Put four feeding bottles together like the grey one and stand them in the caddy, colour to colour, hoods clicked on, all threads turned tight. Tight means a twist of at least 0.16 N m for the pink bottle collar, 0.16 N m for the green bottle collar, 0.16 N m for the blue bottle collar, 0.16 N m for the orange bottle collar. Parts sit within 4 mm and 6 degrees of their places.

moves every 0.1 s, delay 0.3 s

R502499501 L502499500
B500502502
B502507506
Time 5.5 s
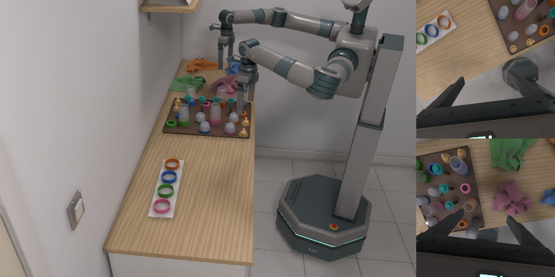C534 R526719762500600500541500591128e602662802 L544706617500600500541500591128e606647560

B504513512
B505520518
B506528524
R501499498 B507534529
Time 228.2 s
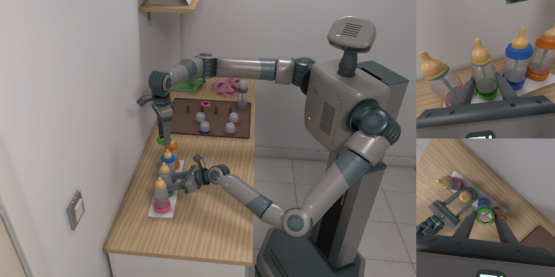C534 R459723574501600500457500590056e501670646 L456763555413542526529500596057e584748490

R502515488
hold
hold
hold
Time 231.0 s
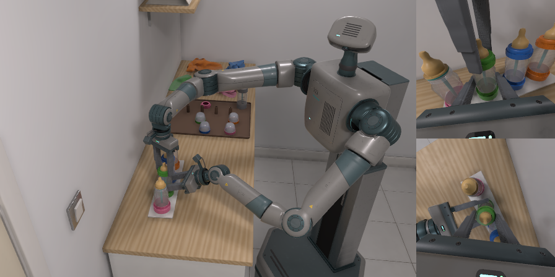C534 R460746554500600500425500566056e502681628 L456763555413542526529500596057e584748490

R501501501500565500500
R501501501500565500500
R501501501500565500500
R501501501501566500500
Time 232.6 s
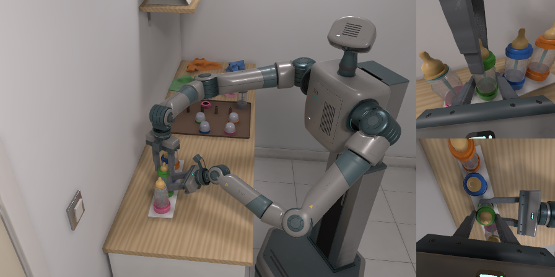C534 R460746554499600500582500443056e502686628 L456763555413542526529500596057e584748490

R502501501500565499500
R502501501500566499500
R502501501500566500500
R502501500500566500500
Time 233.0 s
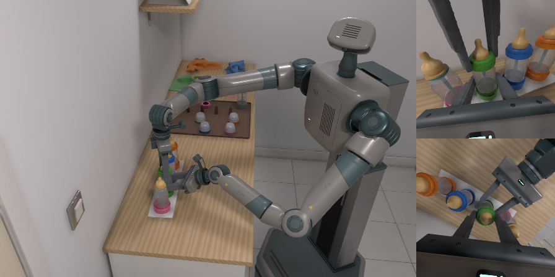C534 R460746554500600500520500402056e502688628 L456763555413542526529500596057e584749490

R502501500500565500500
R502501500500565499500
R502501500500565500500
R502501500500565500500e502511491
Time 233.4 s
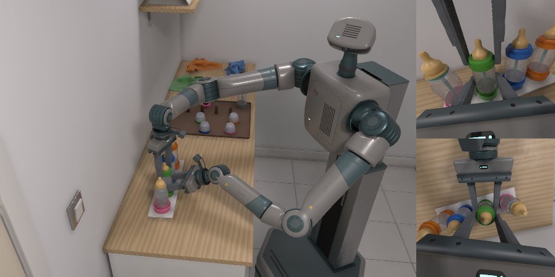C534 R460746554500600500446500416056e502690627 L456763555413542526529500596057e584749490

R502501500500562500500
R502501500500544500500
R502501500500524500500
hold
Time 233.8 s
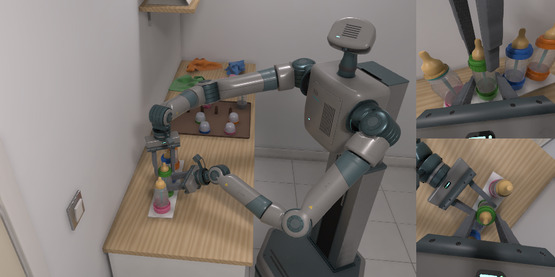C534 R460746554500600500403500477056e503692626 L456763555413542526529500596057e584749490

hold
hold
hold
R501499500500500500500
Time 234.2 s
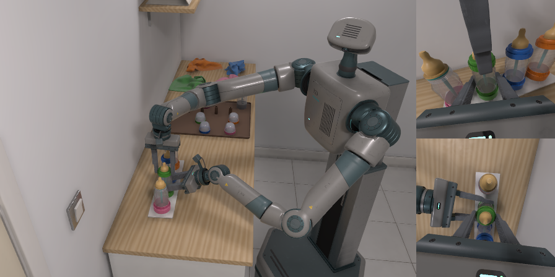C534 R460746554500600500401500515056e503694626 L456763555413542526529500596057e584749490

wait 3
R501500500500479500512
R501501500500458500500
R501501500500443500500
R502500500500439500500
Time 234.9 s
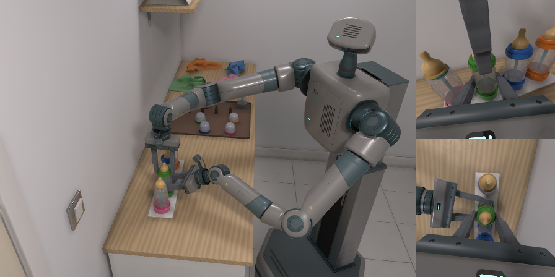C534 R460746554500600500401500515056e503694626 L456763555413542526529500596057e584749490

R501499500500438500500
R501498500500437500500
R501498500500437500500
R502499500500437500500
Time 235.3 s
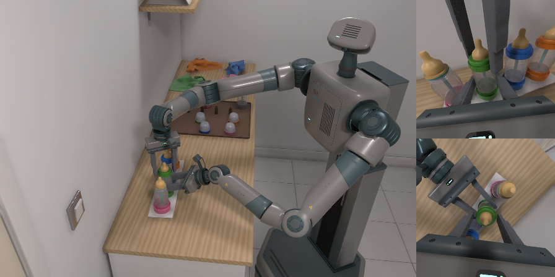C534 R460747554500600500412500452068e503693626 L456763555413542526529500596057e584749490

R502499500500437500500
R501499500500437500500
R501498500500437500500
R501499500500437500500
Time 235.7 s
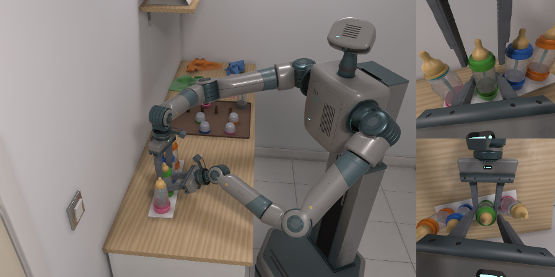C534 R460747554500600500468500405068e503690627 L456763555413542526529500596057e584749490

R501499500500437500500
R501499500500437500500
R501498500500437500500
R501498500500437500500
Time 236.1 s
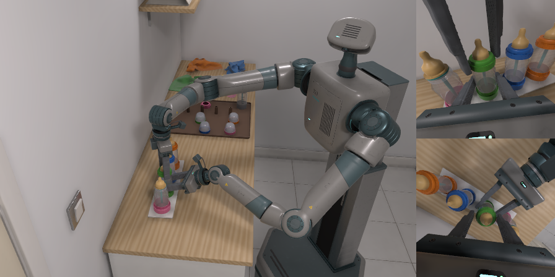C534 R460747554500600500542500409068e502688627 L456763555413542526529500596057e584749490

R502499500500437500500
R502500500500437500500
R501499500500437500500
R501499500500440499500
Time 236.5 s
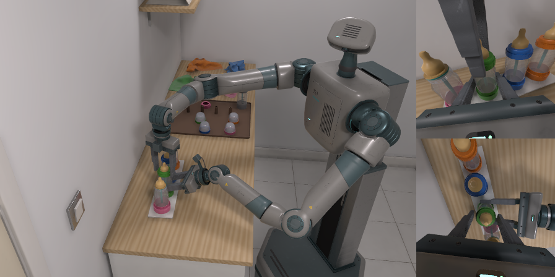C534 R460747554500600500593500462068e502686628 L456763555413542526529500596057e584749490

R501499500500458499500
R501499500500478500500
hold
R501498500500498500485
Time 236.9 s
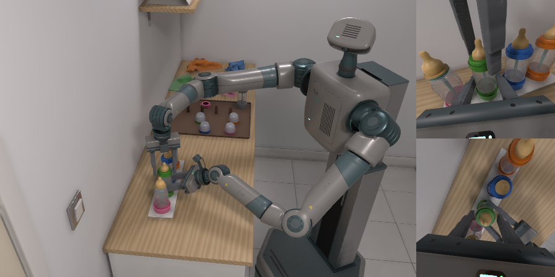C534 R460747554500600500594500533068e502684628 L456763555413542526529500596057e584749490

R501499500500500500500
hold
R502499500
R502499500500504500500
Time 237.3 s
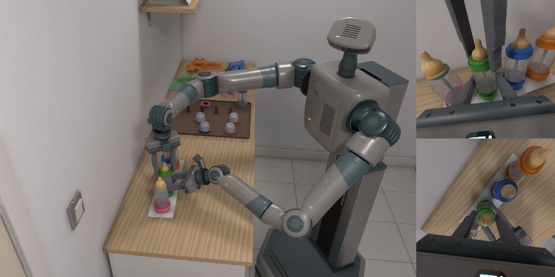C534 R460747554500600500590500544057e502684628 L456763555413542526529500596057e584749490

R502499500500521500496
R502499500500541500500
R502499500500555500500
R501499500500561500500e502508496
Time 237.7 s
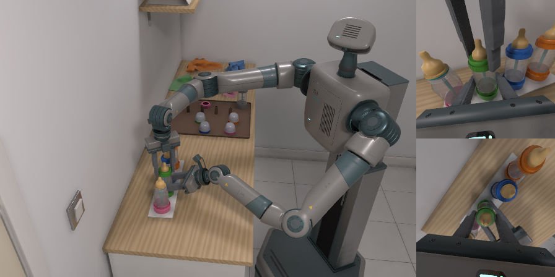C534 R460747554500600500591500542057e502684628 L456763555413542526529500596057e584749490

R501499500500562500500
R501499500500563500500
R501499500500563500500
R501499500500563500500
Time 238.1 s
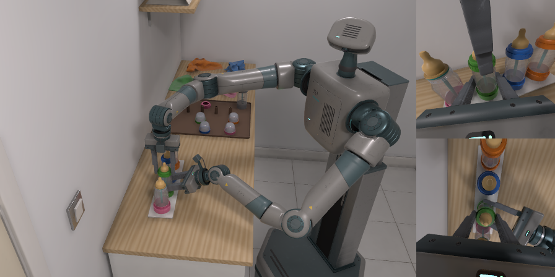C534 R460747554500600500598500480057e502685628 L456763555413542526529500596057e584749490

R501499500500563501500 L501499500
R501499500501563501500
R501499501501563500500
R501499501501563500500
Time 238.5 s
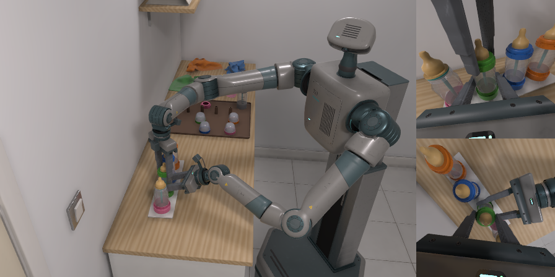C534 R460747554501600500558499419057e502687628 L456763555413543526529500596057e584748490

R501499501501563500500
R501499501501563500500
R501499501501563500500
R501499501501563500500
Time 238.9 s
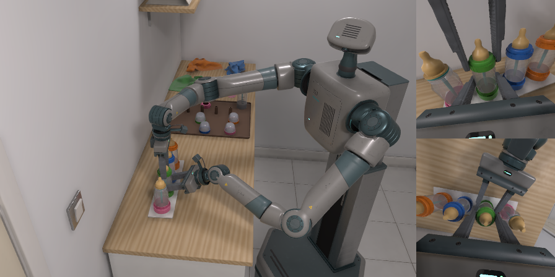C534 R460747554500600499487500401057e502689628 L456763555414543526529500596057e584748490

R501499501501563500500e502508491
R501499501501562500500
R502499501501554500500
R502499501501543499500
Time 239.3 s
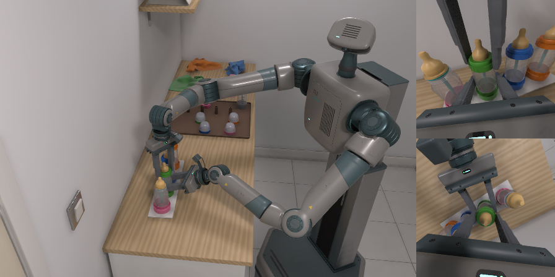C534 R460747554500600499423499436057e503691627 L456763555414543526529500596057e584748490

R502499501501527499500
hold
hold
hold
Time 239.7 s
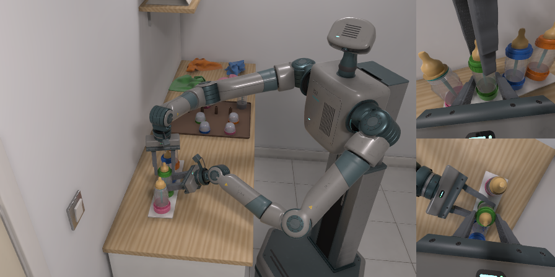C534 R460747554499600500400499491057e503693626 L456763555414543527530500596057e584748490

hold
R502499501500501500515 L501499499500499501519
hold
hold
hold
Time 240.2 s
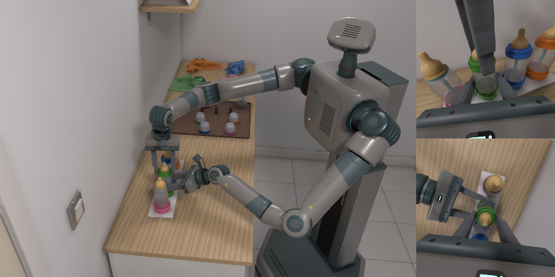C534 R460747554500600500400500498057e503694626 L456763555414543527530500595057e584748489

hold
hold
R501489500 L502499500
R501478501 L504499499
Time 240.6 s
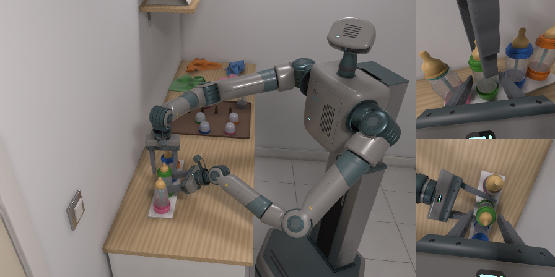C534 R460747554500600500400500498072e503694626 L456763555413542526529501596076e584749490

R502458504500496500500 L506499498
R504445511500491500500e494461508 L509498497
R508448531500484500500e492453533 L513498497
R513463553500480500500e494458559 L516498497
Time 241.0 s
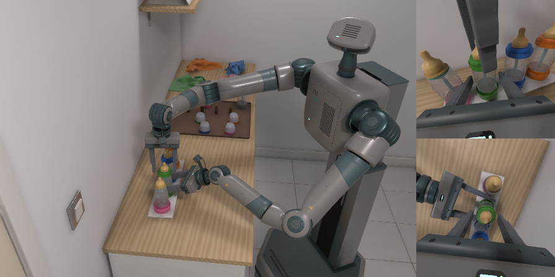C534 R460743554500600500400500498072e503692626 L456763554413542526529501596076e584749490

R516482571500477499500e499477575 L518499496
R518494579500475499500e505488581 L518499496
R519502580500475499500e510492581 L519500495
R519505580500475499500 L519499494
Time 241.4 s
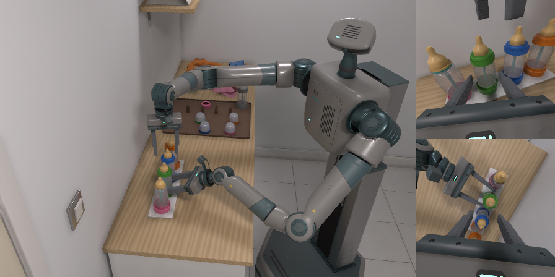C534 R462728565499600500402499480072e501679636 L461763553413542526529501596076e587750488

R520506579500475499500 L520499493
R520507579501474499500 L521499493
R519507578501475499500 L520499493
R519507578501475499500 L518499491
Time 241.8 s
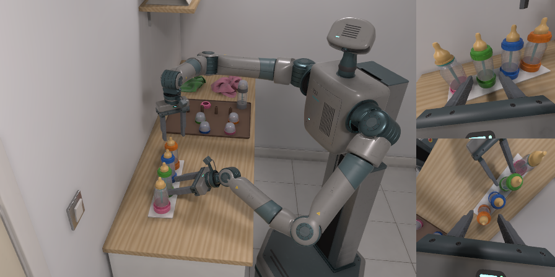C534 R468728593499600500412499452072e503675665 L467763552413542526529501596076e592752485

R519506578500475499500 L514499488
R519506578500475499500 L511500484
R519506578501475499500 L506499481
R519505578501475500500 L503499480
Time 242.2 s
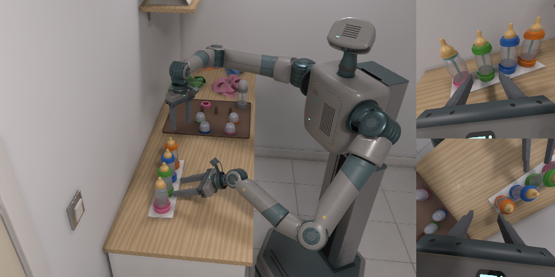C534 R474730620499600500430500428072e513677691 L473763549413542526529501596076e597754481

R519505578501475500500 L501498479
R519506578500475500500 L500499479
R518506578500475499500 L500499479
R518506578501475500500 L500499480
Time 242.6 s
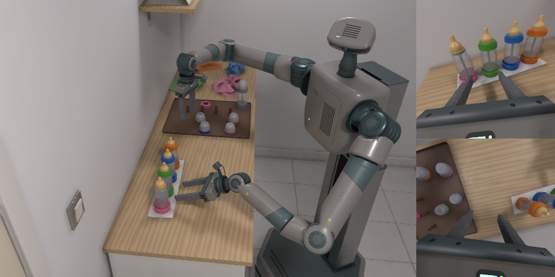C534 R479733647500600500455500411072e528677712 L475763543413542526529501596076e600753476

R518505578501475500500 L501499480
R519505578501475500500 L501499479
R519505577500475500500 L501499480
R518507578500475500500 L500499481
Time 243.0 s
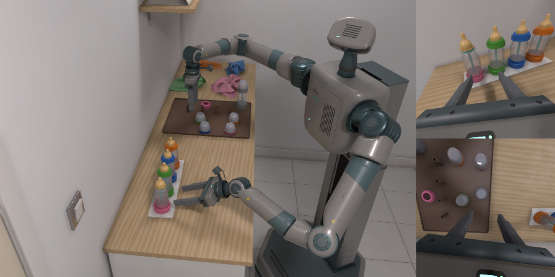C534 R485735675500600500483500401072e547676729 L475763536413542526529501596076e602751471

R518509577501475500500 L500499484
R518512577501475500500 L500499487
R518517576501475500500e535494512 L501499491
R518523573500474500500e530496509 L501499494
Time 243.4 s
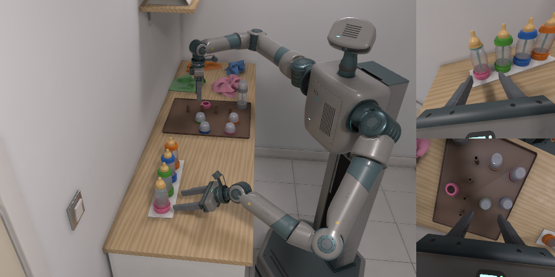C534 R491738702500600499513499401072e565673739 L475763530413542526529501596076e604749467

R516533566500474501500e521498506
R513540556501475501500e513500504
R509539538501479501500
R506531521501484500500
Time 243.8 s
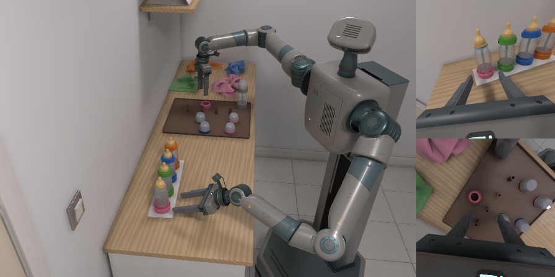C534 R496745727501600499542499409072e578671744 L475763527413542526529501596076e605747465

R503519508501490500500
R502508501
hold
hold
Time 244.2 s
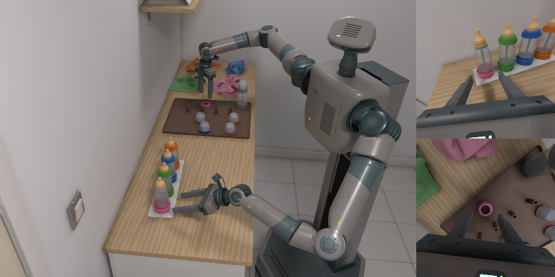C534 R499758740500600500562499422072e582671745 L474763527413542526529501596076e605747465

hold
hold
hold
hold
R501498499
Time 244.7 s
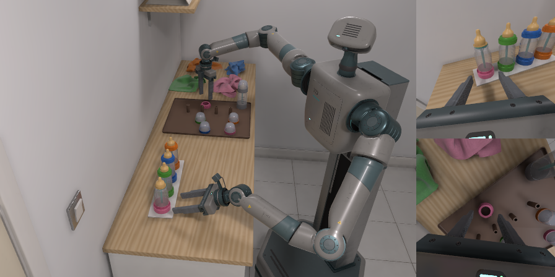C534 R499759741500600500564500423072e582671744 L474763527413542526529501596076e605747465

hold
R501498499
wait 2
R501506499 L492499502
R501515499 L480499506
R501528499 L464499511501500500500e466492517
R501537499 L454500514e458488523
R501534499 L455499513
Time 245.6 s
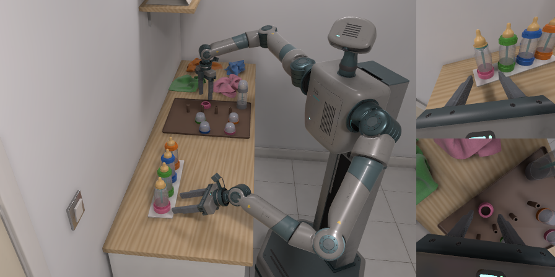C534 R499760740500600500564500423072e581671744 L473763527413542526529501596076e604747465

R502525499500500501500 L464498511
R502513500 L480498506500499500500
hold
hold
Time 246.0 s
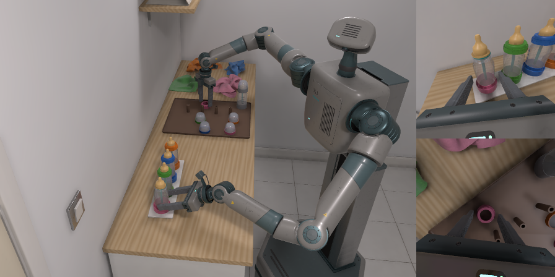C534 R499772740501600500564500423072e578672744 L458763531413542527529500596076e592744471

R501499499500500500481
hold
hold
hold
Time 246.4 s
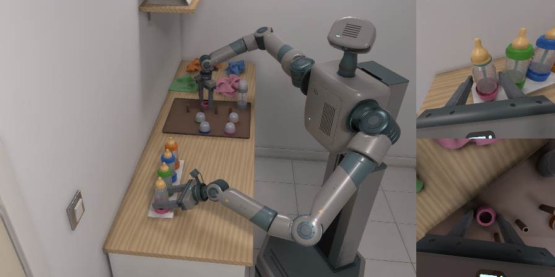C534 R499774740500600500564500423067e577672743 L454763532413542526528500596076e588742475

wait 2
R501489499500495500500 L501498500500500500492
R501477497500490500500 L501498500500500500489
R499458489500482500500
R497445477500477500500 L502499499500500500497
R494441461500473500500
